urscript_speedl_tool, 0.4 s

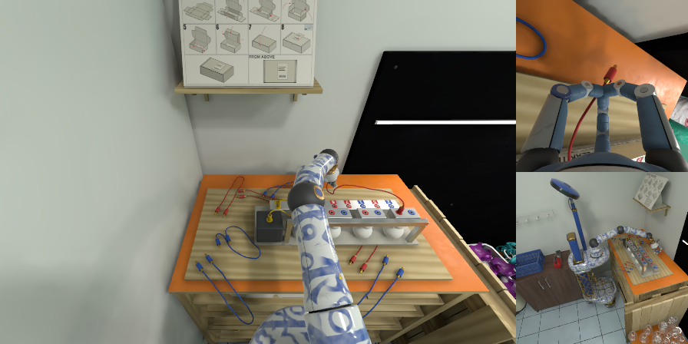R 347 692 751, 30 86 41, 95 -26 -15, 0, tips 0 -5 136, 7 5 136, -6 5 135. Base. Head 0 40. Camera 1604, 0 64 76, 100 0 0

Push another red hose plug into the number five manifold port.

speedl(in_tool([0.001, 0.001, -0.002, 0.00, 0.00, 0.00]), a=5)
rq_move(255)
set_thumb([0.000, 0.000, 0.000])
set_index([0.000, 0.000, 0.000])
set_middle([0.003, -0.002, -0.002])
set_base([0.000, 0.000, 0.000])
set_head([0.00, 0.00])
